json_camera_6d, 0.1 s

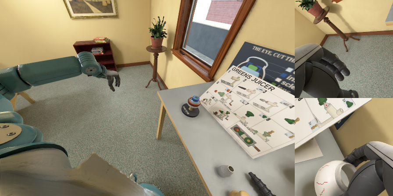R 619 240 313, 1 71 70, 70 -50 50, 74, tips 15 3 125, 21 92 125, 4 92 125. L -195 -67 601, 0 71 70, -29 67 -68, 32, tips 15 -23 125, 21 -70 125, 4 -70 125. Base. Camera 544, 0 -72 -70
{"right": {"position": [0.619, 0.240, 0.313], "rotation": [-0.710, -0.488, 0.508, 0.704, -0.504, 0.501], "gripper": 0.074, "thumb": [0.015, 0.003, 0.125], "index": [0.021, 0.092, 0.125], "middle": [0.004, 0.092, 0.125]}, "left": {"position": [-0.195, -0.067, 0.601], "rotation": [0.958, 0.204, -0.201, -0.287, 0.672, -0.682], "gripper": 0.032, "thumb": [0.015, -0.023, 0.125], "index": [0.021, -0.070, 0.125], "middle": [0.004, -0.070, 0.125]}, "base": [0.000, 0.000, 0.000]}

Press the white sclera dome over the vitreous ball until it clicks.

{"right": {"position": [0.563, 0.210, 0.296], "rotation": [-0.778, -0.437, 0.450, 0.628, -0.545, 0.556], "gripper": 0.059, "thumb": [0.017, 0.037, 0.120], "index": [0.020, 0.068, 0.124], "middle": [0.004, 0.082, 0.124]}, "left": {"position": [-0.195, -0.067, 0.601], "rotation": [0.958, 0.204, -0.201, -0.287, 0.672, -0.682], "gripper": 0.032, "thumb": [0.015, -0.023, 0.125], "index": [0.021, -0.069, 0.125], "middle": [0.004, -0.070, 0.125]}, "base": [0.000, 0.000, 0.000]}
